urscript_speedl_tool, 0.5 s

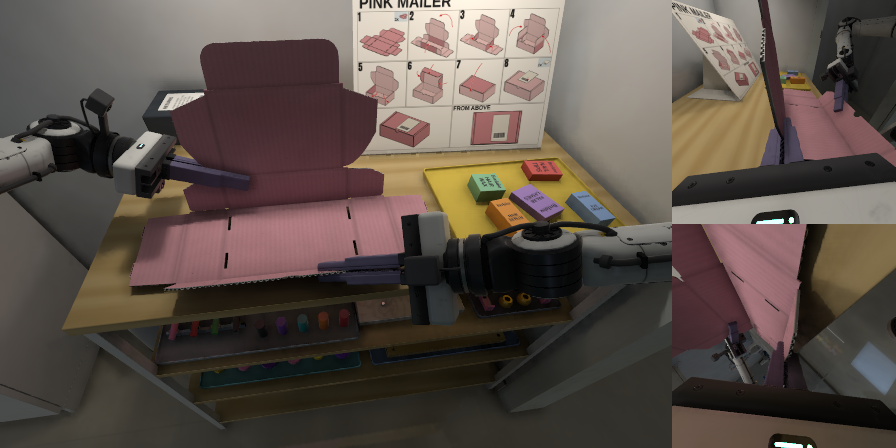R -10 381 251, -88 42 23, 10 62 -78, 3. L -156 346 407, 95 31 6, 13 -21 -97, 3. Head -8 48. Camera 421, 0 74 67, 100 0 0

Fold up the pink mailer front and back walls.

speedl(in_tool([0.013, -0.017, 0.008, -0.39, 0.01, 0.60]), a=5) # right
rq_move(255) # right
speedl(in_tool([-0.036, -0.008, 0.011, 0.00, 0.00, 0.00]), a=5) # left
rq_move(255) # left
set_head([0.00, 0.00])
